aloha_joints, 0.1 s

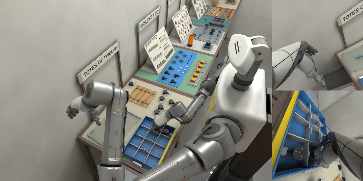R joints 9 34 -70 124 -16 -66 21, 405 -71 29, 33 -22 -92, 59 81 2, 23, tips 14 23 134, 16 78 135, 7 47 73, -11 45 64. L joints 56 66 -21 125 67 -102 57, 601 307 490, 0 0 -100, -100 0 0, 104, tips 9 10 133, 25 -112 135, 6 -113 135, -11 -113 131. Torso joints 831. Base. Camera 185 668 1133, 32 -64 -70, -91 -41 -3
[0.970, 1.155, -0.374, 2.190, 1.175, -1.788, 0.989, 1.00, 0.009, 0.010, 0.133, 0.025, -0.112, 0.135, 0.006, -0.113, 0.135, -0.011, -0.113, 0.131, 0.156, 0.598, -1.214, 2.167, -0.273, -1.154, 0.371, 0.22, 0.014, 0.023, 0.134, 0.016, 0.078, 0.135, 0.007, 0.047, 0.073, -0.011, 0.045, 0.064, 0.831, 0.000, 0.000, 0.000]

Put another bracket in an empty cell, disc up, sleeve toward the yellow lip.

[0.970, 1.155, -0.374, 2.190, 1.175, -1.788, 0.989, 1.00, 0.009, 0.010, 0.133, 0.025, -0.112, 0.135, 0.006, -0.113, 0.135, -0.011, -0.113, 0.131, 0.159, 0.600, -1.213, 2.180, -0.268, -1.166, 0.367, 0.24, 0.013, 0.021, 0.134, 0.016, 0.078, 0.135, 0.007, 0.047, 0.074, -0.011, 0.045, 0.064, 0.831, 0.000, 0.000, 0.000]
